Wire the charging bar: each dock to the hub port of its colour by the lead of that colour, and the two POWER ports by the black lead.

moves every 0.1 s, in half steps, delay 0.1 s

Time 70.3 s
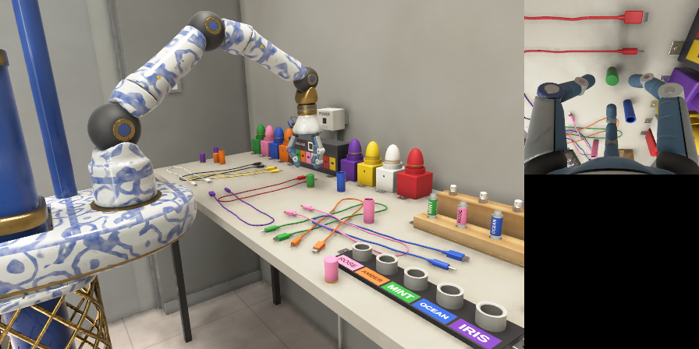C515 R532571537500600499600500501056t500464647i531518646m469518646e467473503

R500514498
R500506500
hold
R500500498
hold
R500500498
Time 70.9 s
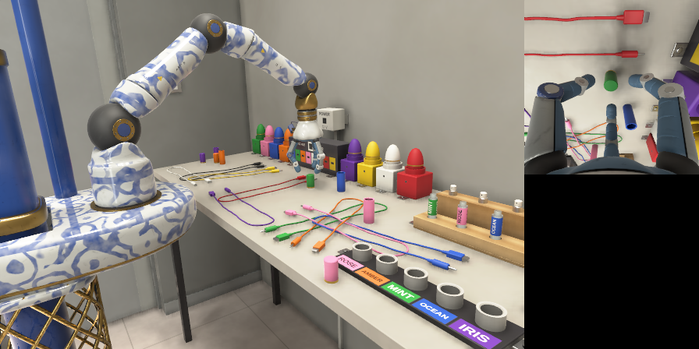C515 R532573537500600500600500501056t500464647i531518646m469518646e468473503

R500508498
R500520496
R500528496
R500532498500500502500
R500526500
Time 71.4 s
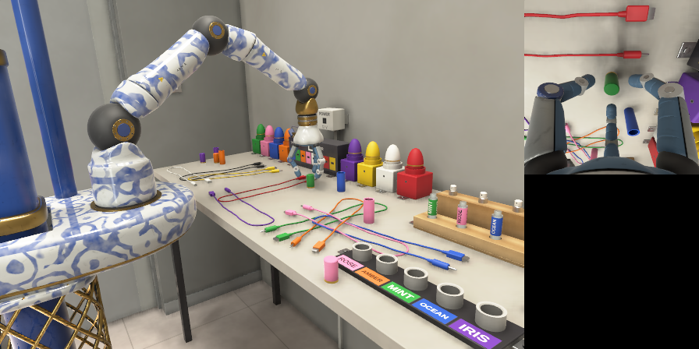C515 R532579536500600500600500501056t500464647i531518646m469518646e469475504

R500516500
R500508500
hold
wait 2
Rt500510500i492495500m508495500
Rt500520500i487492502m513493502
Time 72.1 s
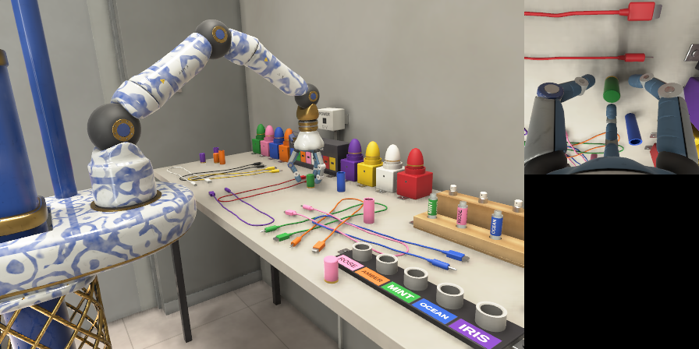C515 R532581536499600500600501501055t500465647i531518646m469518646e470477504

Ri487492501m513493501
Ri488493500m512493500
hold
Ri495497499m506497499
Rt500503500i492496498m508496498
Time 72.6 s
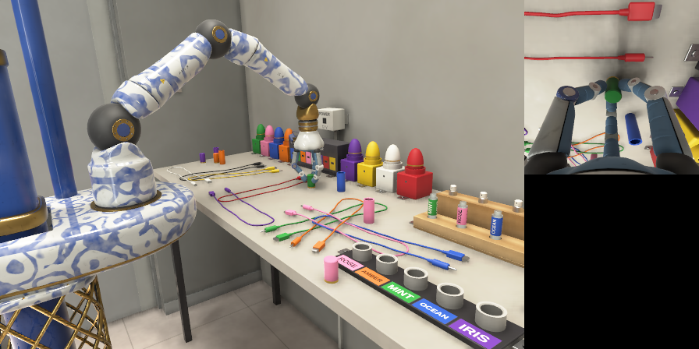C515 R532581536499600500600501501022t500483647i517510648m483509648e470477504

Rt500504499i489495496m512495496
Rt500506498i486494494m514494494
Rt500507497i484493492m517493492
Rt500508496i482492490m518493490
Rt500509496i480492489m520493489
R500496498
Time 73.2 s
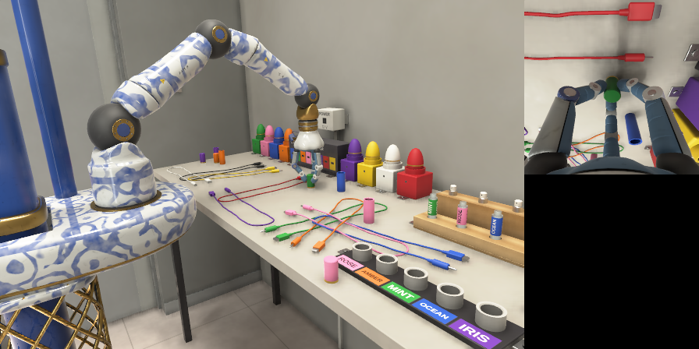C515 R532581536499600500600501501019t500483647i516508648m484508648e470477504

R500476500
R500450498
R499420488t500502499i496499498m504499498
R499404470t500504498i494498497m505498497
R499420436t500505498i492497496m508497496
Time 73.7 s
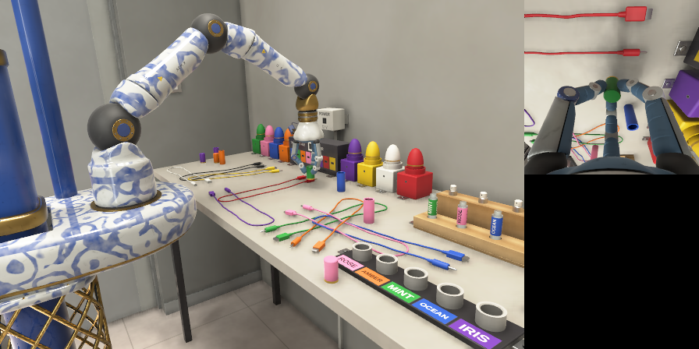C515 R532568534500600500600500501020t500483647i516509648m484509648e466469500

R501450404t500506497i489496495m511496495
R501474386t500507497i487494494m514495494
R500486382t500508497i485493493m516494493
R500494382
R500496380
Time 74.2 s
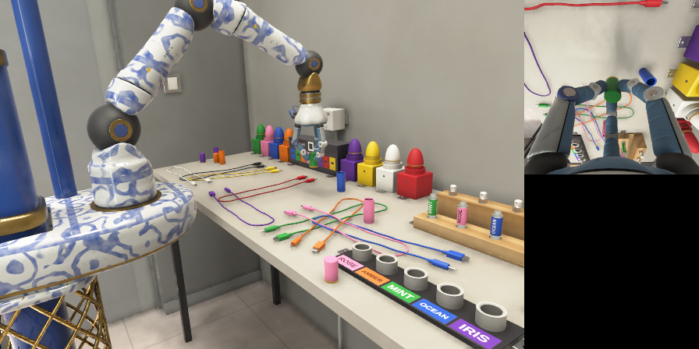C515 R532558508500600500600500501019t500484647i516509647m484509647e462458485

R500498380t500501500i497498499m503498499
R498498382t500502499i495497498m505497498
R498498382i492495497m508495497
R498500380t500505498i489494496m511494496
R500500382t500506497i486493494m513493494
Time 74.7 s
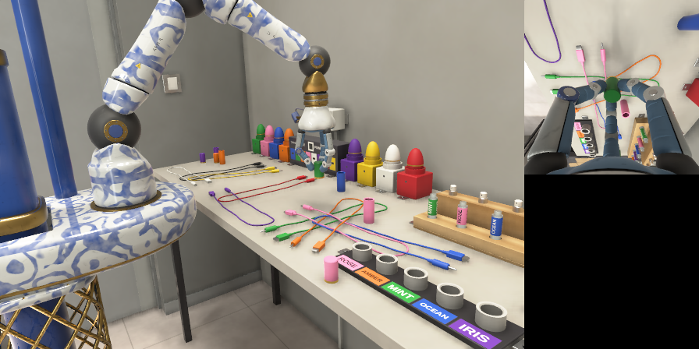C515 R532558480500600500600500502020t500483647i516509648m484509648e462454475

R500500382t500508497i484493493m515493493
R500500382
R500500380
R500500382
R500502382
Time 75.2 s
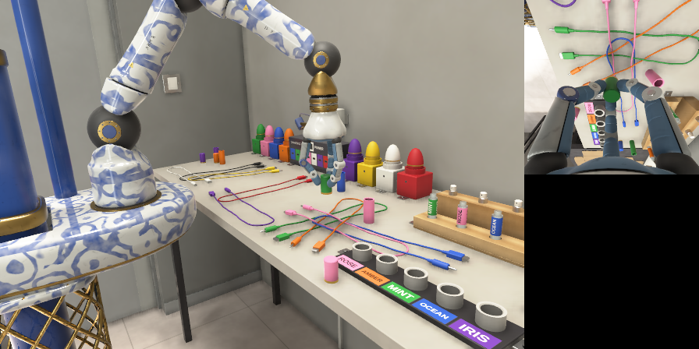C515 R532558445500600500600500502019t500483647i515508648m484508648e464454461

R500502380
R498502382
R498504384
R500506382
R500510384
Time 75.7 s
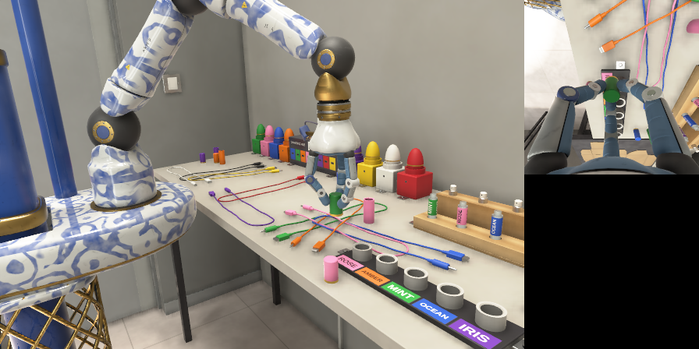C515 R532559413500600501600500502019t500483647i515508648m484508648e470459447

R499518386498500500500
R499540404
R500560426
R500560458
R501546486
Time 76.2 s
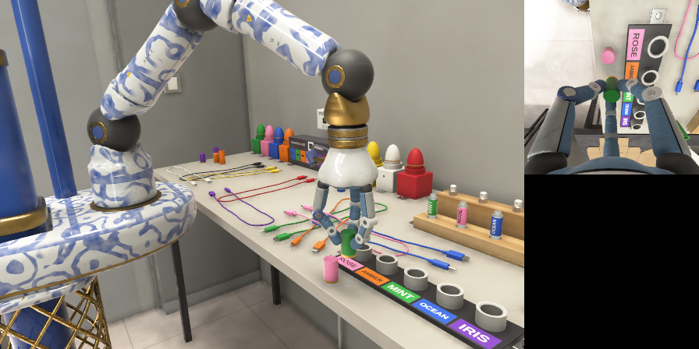C515 R532569388499600501600501501019t500483647i515508648m484508648e476470434

R500524502
hold
R500500500
hold
R500500500
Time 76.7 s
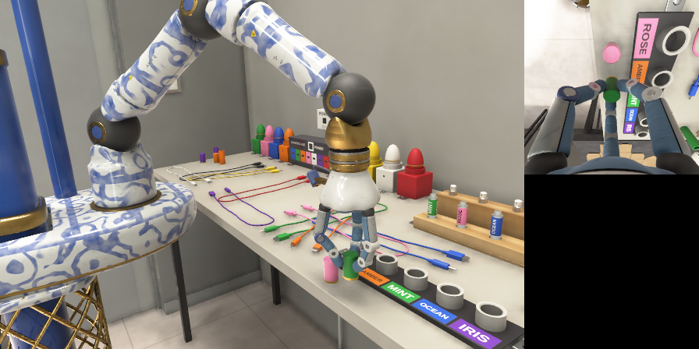C515 R532573388500600500600500501019t500483647i515508648m484508648e477471433

R500506502
R500516502
R500522502
R500526500
R500522500
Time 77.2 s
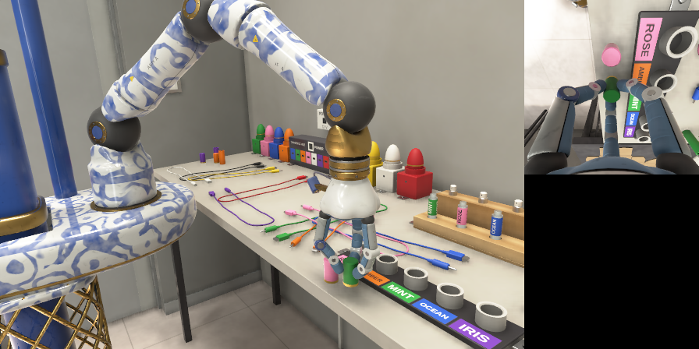C515 R532578388500600500600500501019t500483647i515508648m484508648e479473433

R500518500498500500500
R498512502
R500510500e506504506
R500504500e506504504
hold
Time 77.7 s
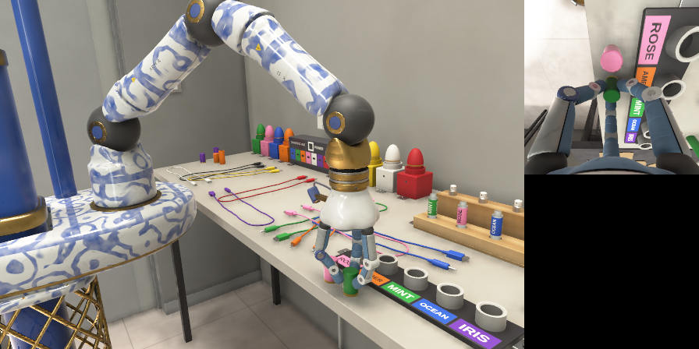C515 R532581388500600499600500501019t500483647i515508648m484508648e480474433

hold
hold
Rt500478499i514508500m486508500
Rt500483496i511507498m489507498
Rt500485495i511507497m489507497
R500500500t500489499i513508499m488508499
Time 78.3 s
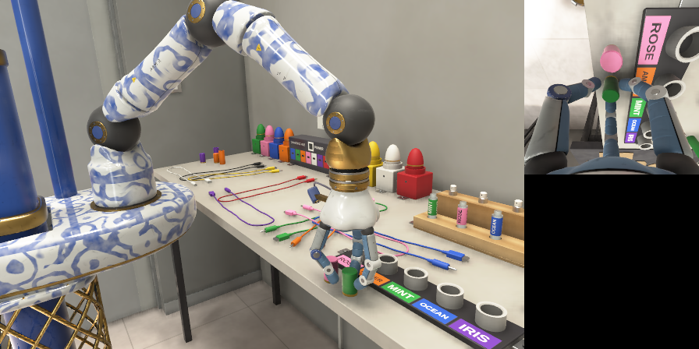C515 R532581388500600499600500501042t500467645i523513647m476513647e480475433

Rt500495502i508504500m493505500
Rt500499503i504502501m497503501
Rt500503502i500500501
Rt500503501
hold
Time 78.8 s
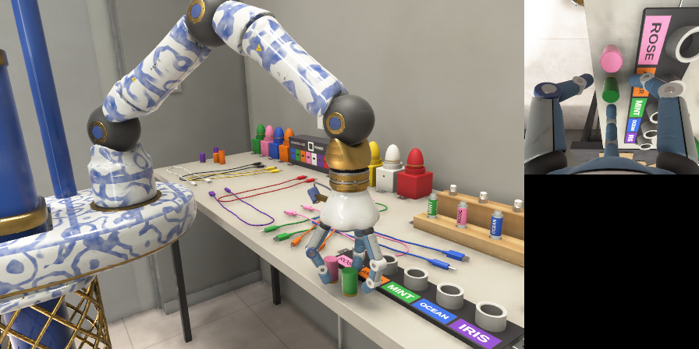C515 R532581388500600499600500501057t500463647i531518647m469518646e480475433

hold
hold
R500472500
R502444508
R506426538
R513424573
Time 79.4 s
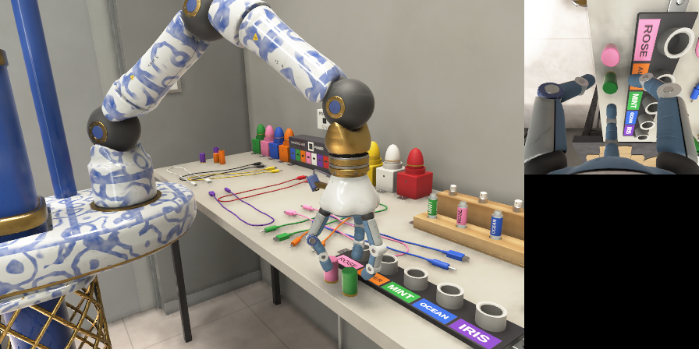C515 R532574389500600499600500501056t500464647i531518647m469518646e478472435

R519440605502500500500
R520462621
R522478629
R522486629
R522490631
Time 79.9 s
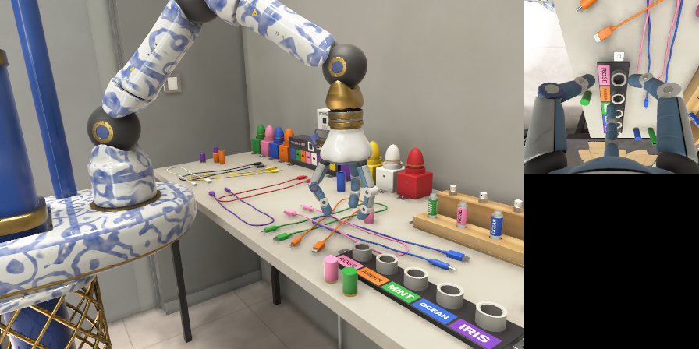C515 R537561422500600499600500501056t500464647i531518647m469518646e472461453

R522490629
R524492629
R522494629
R522496631
R522496631
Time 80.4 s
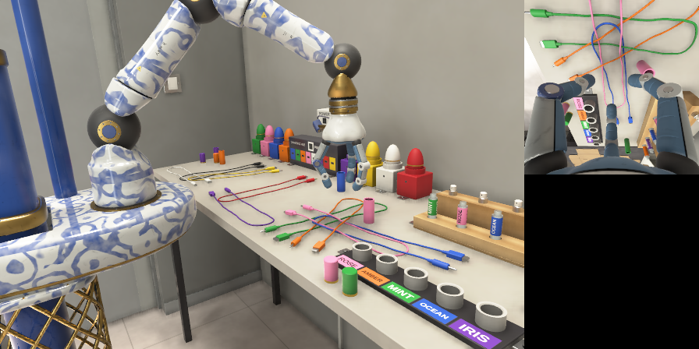C515 R542560453500600499600500501056t500464647i531518647m469518646e471460465

R522498631
R522498631
R524500631
R522500629
R522502629
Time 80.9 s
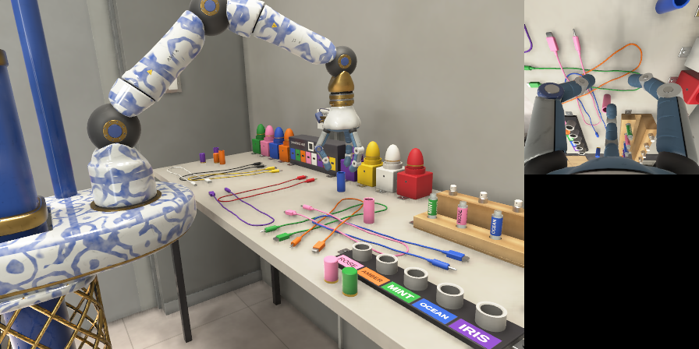C515 R548559488499600499600501501056t500464647i531518647m469518646e473465479

R522504629502500498500
R522514625
R519526613
R512536575
R505540530
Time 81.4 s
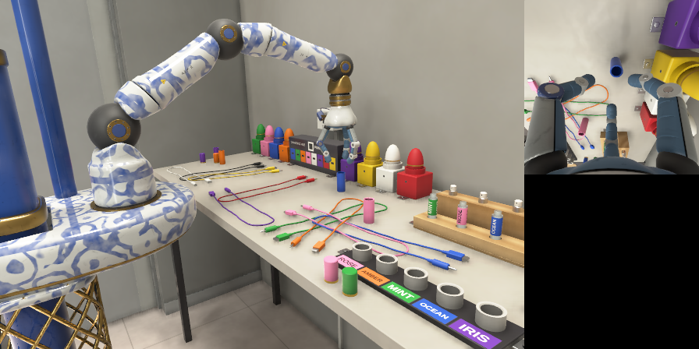C515 R553564521499600499600501501056t500464647i531518647m469518646e479481495

R502530504
R500516498
hold
hold
hold
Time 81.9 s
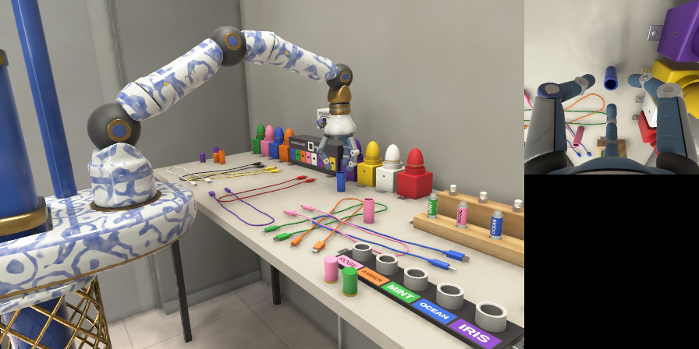C515 R553568521500600500600500501056t500464647i531518647m469518646e480482496

hold
R500510498
R498522498
R498530498
R500532498
R500526498
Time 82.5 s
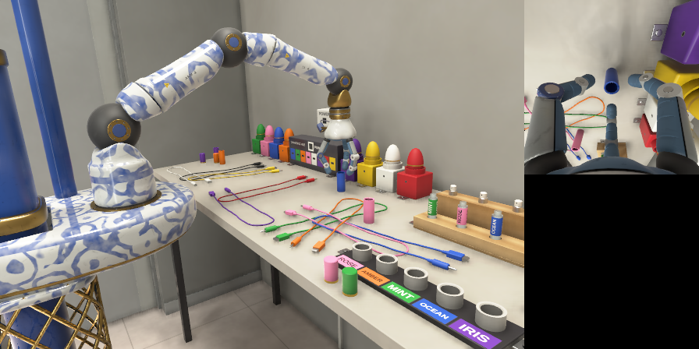C515 R553573521500600500600500501056t500464647i531518647m469518646e481484496

R500518498
R500510500
hold
hold
hold
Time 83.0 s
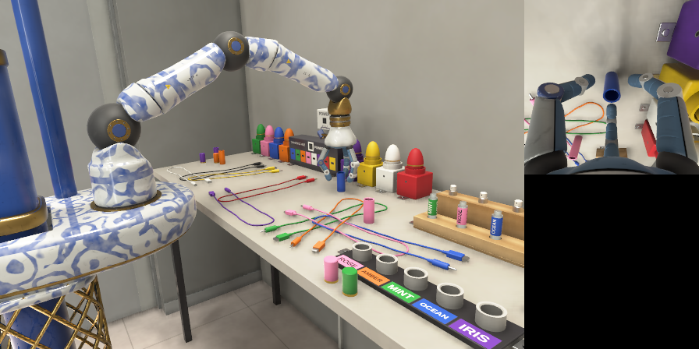C515 R553577521500600500600500501056t500464647i531518647m469518646e482485496

Rt500520500i486492501m513492501
hold
Ri485492499m514492500
Ri491495498m510495499
Rt500502500i495497499
Rt500502499i493496498m508496498
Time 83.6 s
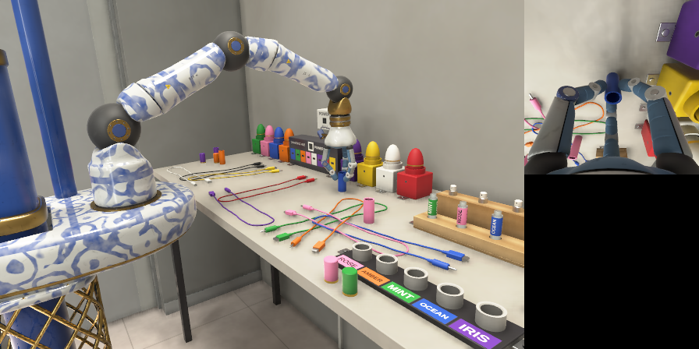C515 R553577521500600500600500501022t500483647i517510647m482510648e482485496

Rt500504499i490495498m511494497
Rt500505498i487494496m514493495
Rt500507497i485493494m516492493
Rt500509496i482493491m518492491
Rt500510495i481493489m520492489
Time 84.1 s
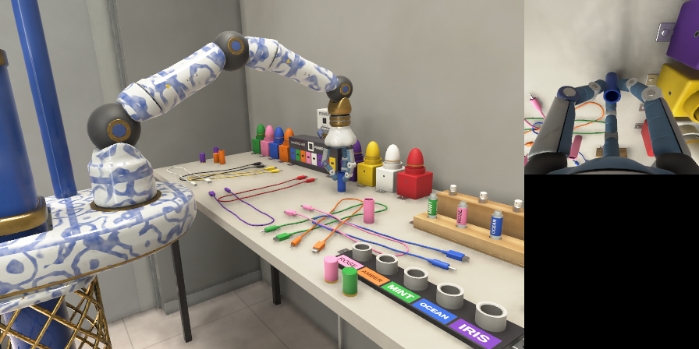C515 R553577521500600500600500501019t500483647i516508649m484508648e482485496

hold
R498496500
R498476500
R500450498
R499420488
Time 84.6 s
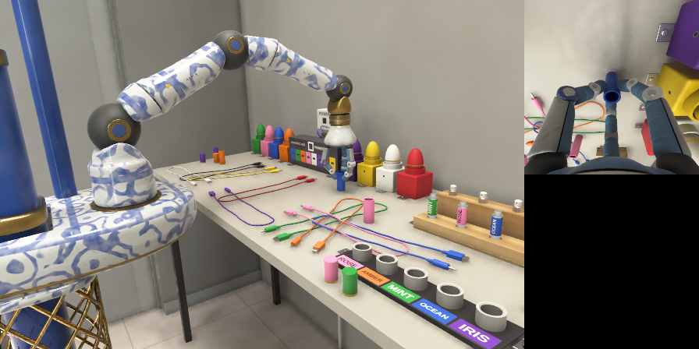C515 R553574521500600500600500501019t500483647i516508648m484508648e480483496

R497404474
R493420442
R490448409e476448463
R489472389
R488484385
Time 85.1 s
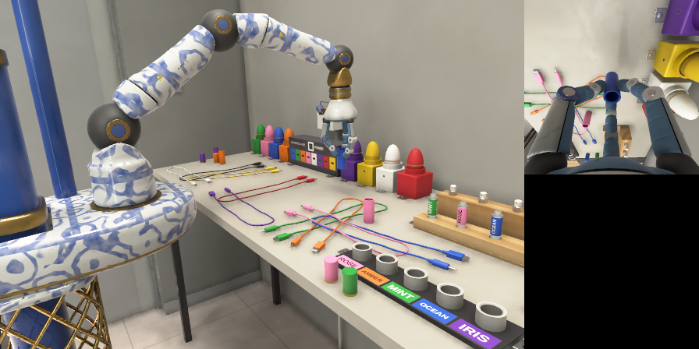C515 R552555506500600500600500501019t500483647i516508648m485508648e475470487

R488492385
R488496383
R488498383
R488498385498500500500
R486498385
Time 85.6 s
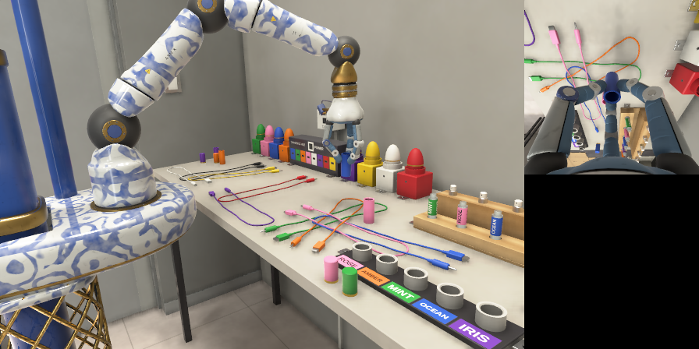C515 R549554479500600500600500501019t500483647i516508648m485508648e472463476

R488498385
R488498385
R488498383
R486500385
R488500385
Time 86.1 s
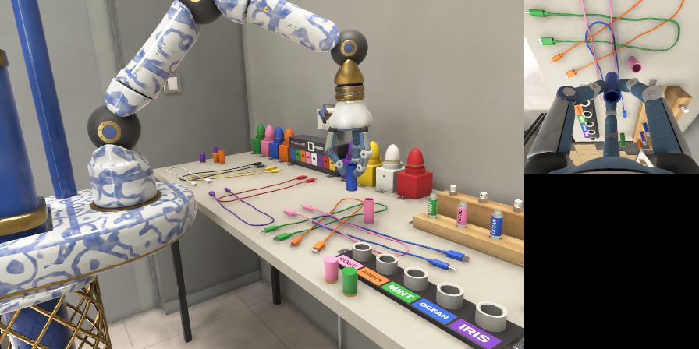C515 R545553445501600500600499501019t500483647i516508648m485508648e472460461

R488500385
R488500385
R488502385
R488502383
R488504383
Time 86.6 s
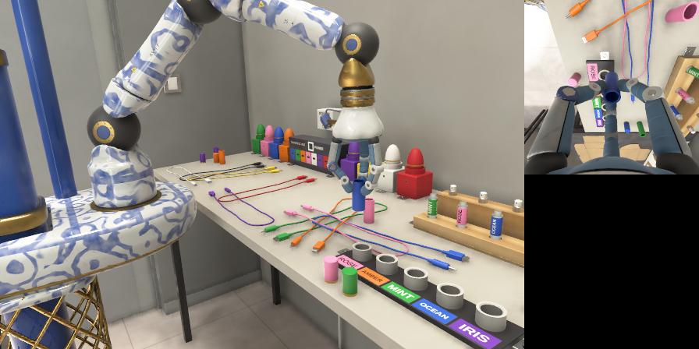C515 R542554415500600500600500501019t500483647i516508648m485508648e474463448

R488504385
R488510385498500500500
R487518391
R488540407
R491560430
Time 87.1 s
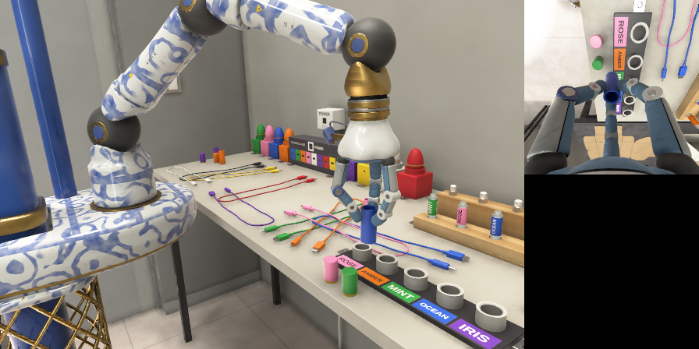C515 R539557385500600500600500501019t500483647i516508648m485508648e478473432

R496560462
R499546488498500500500
R500524500
hold
hold
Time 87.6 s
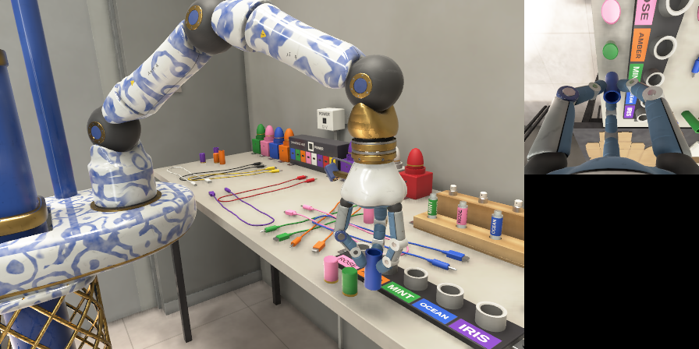C515 R538569378500600499600500501019t500483647i516508648m485508648e480478428

hold
hold
R498508502
R498518502
R498526502
R498528500502500500500
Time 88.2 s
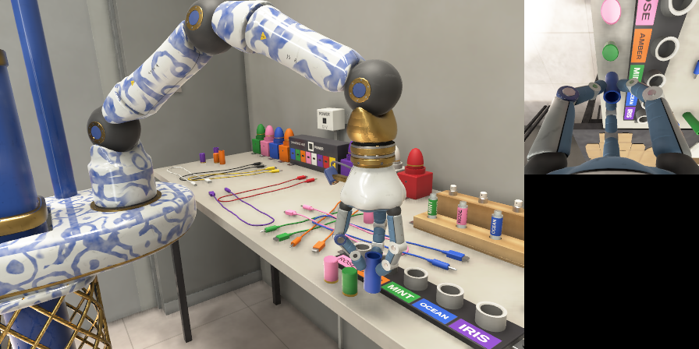C515 R538571378500600499600500501019t500483647i516508648m485508648e481479428

R498524500
R498520500
R498514500
R500510500
hold
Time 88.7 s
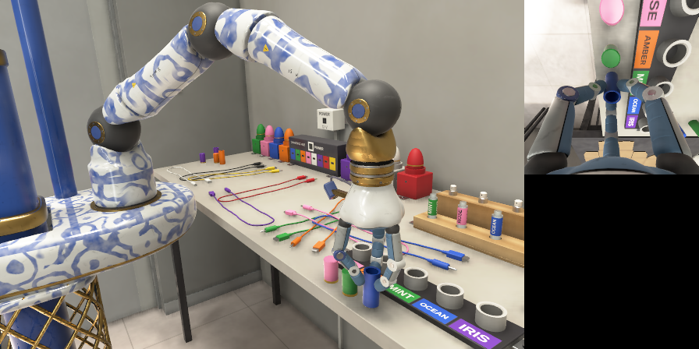C515 R537577378500600500600500501019t500483647i516508648m485508648e482481427

hold
hold
R500502500
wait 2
Rt500489500i510506500m490506500
Rt500480499i513507499m487507499
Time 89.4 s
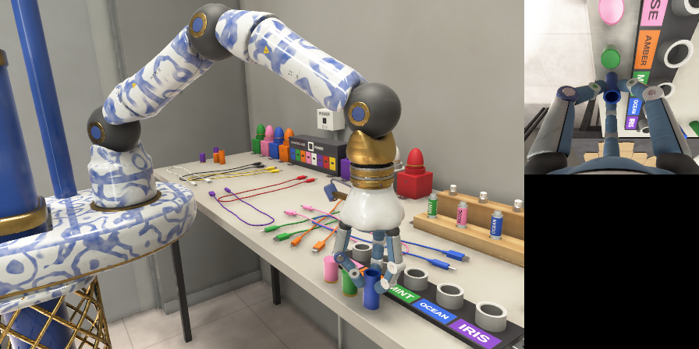C515 R537577378500600500600500501019t500483647i516508647m485508648e482481427

Rt500483497i511507498m489507498
Rt500483499i515509499m485509499
Rt500495500i508505500m492505500
Rt500499502i504502501m496503501
Rt500503502i499500501
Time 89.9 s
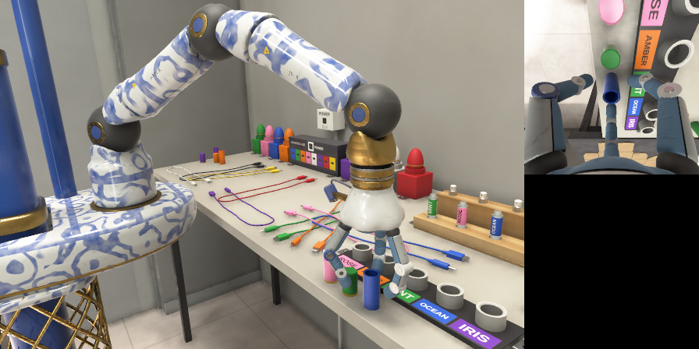C515 R538577378500600500600500501059t500461645i532518646m468518646e482481427

Rt500503501m501500500
hold
hold
hold
R500474500
R500442500
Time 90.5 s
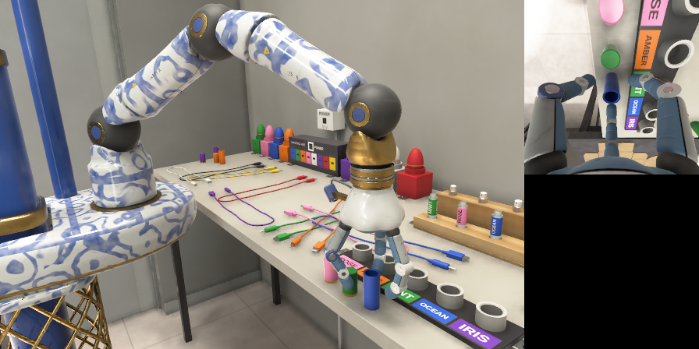C515 R538575378500600500600500501056t500464647i531518647m469518647e481480427

R500406506
R499384518
R498386544e476448541
R501400570
R509430597
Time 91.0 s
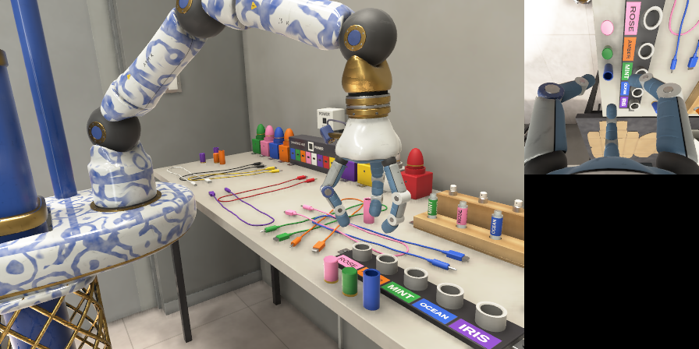C515 R537549387501600500600499501056t500464647i531518647m469518647e475468436

R520460615
R528480627
R530490628
R530496628502500500500
R532502628
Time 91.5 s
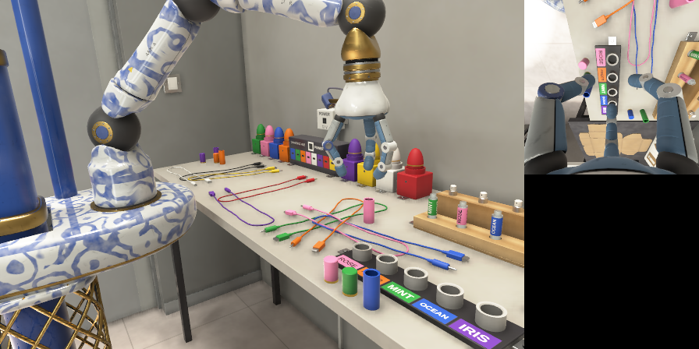C515 R544543419500600500600500501056t500464647i531518647m469518647e472461451

R536508626
R536518624
R538536616
R539554608
R536576588
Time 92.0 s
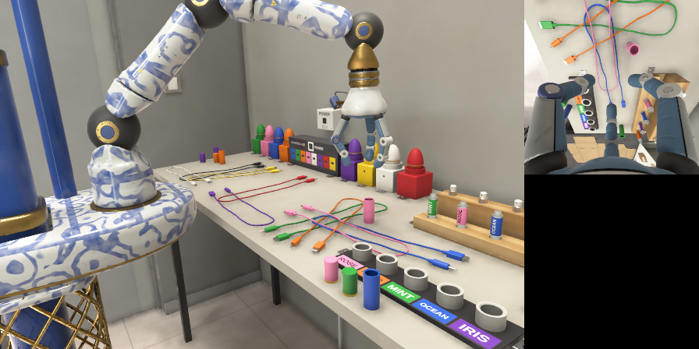C515 R552548447500600500600500501056t500464647i531518647m469518647e475463462

R529590563
R516578533
R506556510
R500532500
R500514498
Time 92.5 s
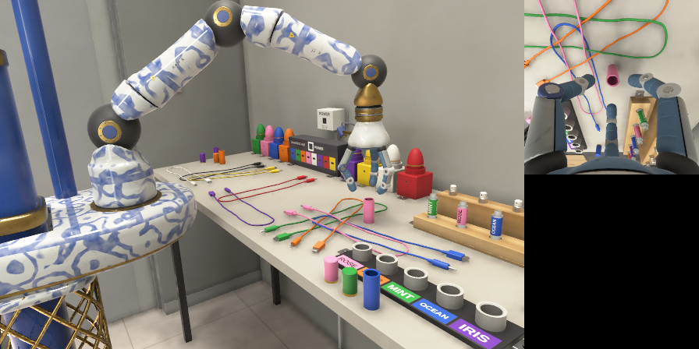C515 R557567459500600500600500501056t500464647i531518647m469518647e483473468

R500506500
hold
hold
R500498498
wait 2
R500510500
R502524502
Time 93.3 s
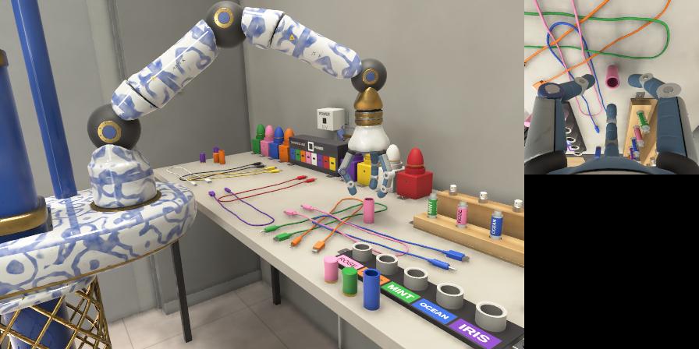C515 R558568459500600500600500501056t500464647i531518647m469518647e484473468

R502534500
R500534500
R500528500498500500500
R500520500
R500510500
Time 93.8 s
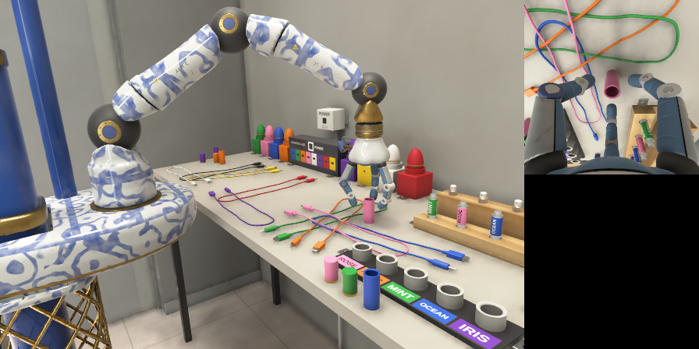C515 R558576459500600500600500501056t500464647i531518647m469518647e486477468

hold
hold
hold
Rt500520500i486492501m514492501
hold
Ri485491499m515492500
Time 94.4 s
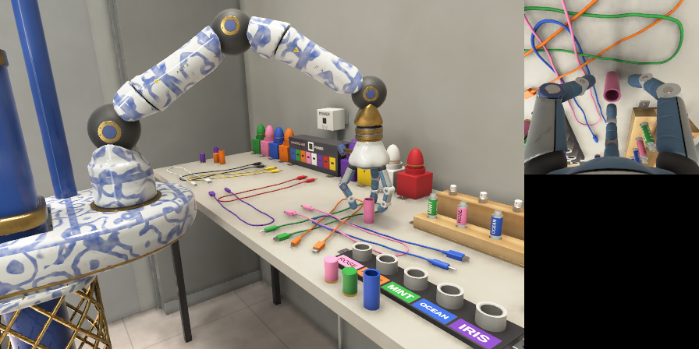C515 R558577459500600500600500501041t500474647i526515648m474515648e486477468

Ri491495498m510494498
Rm506497499
Rt500503499i493496498m507496498
Rt500504499i489494497m510494497
Rt500506498i486493496m513493495
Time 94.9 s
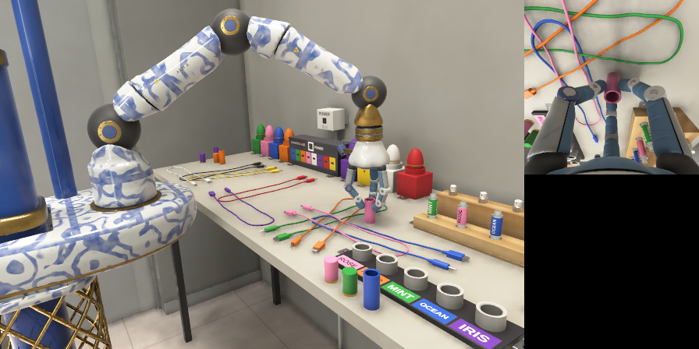C515 R558577459500600500600500501021t500483647i517509648m483509648e486477468

Rt500507497i484493494m516492493
Rt500509496i483492492m518493492
Rt500511494i482492489m520493489
hold
R500496500
